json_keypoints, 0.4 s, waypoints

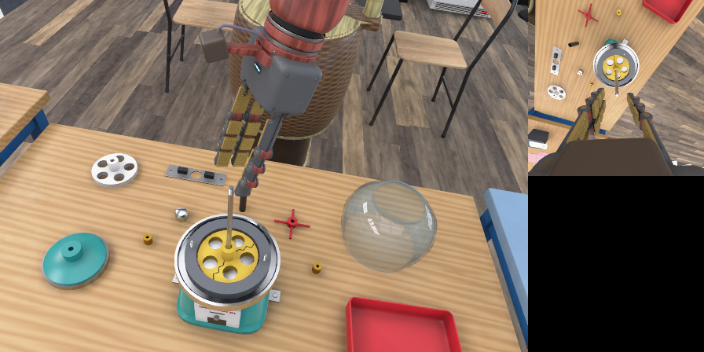R 709 43 1058, 14 -21 -97, 82 57 0, 45. Base. Camera 1051 135 1422, -68 -11 -73, -26 96 9
{"arm": {"points": [691.2, 68.8, 1173.7, 681.9, 24.6, 1057.8, 735.3, 62.0, 1057.6]}, "base": [0.0, 0.0, 0.000]}

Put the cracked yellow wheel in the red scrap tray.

{"arm": {"points": [691.8, 70.0, 1014.1, 683.6, 25.9, 898.2, 737.1, 63.3, 898.5]}, "base": [0.0, -0.2, 0.000]}
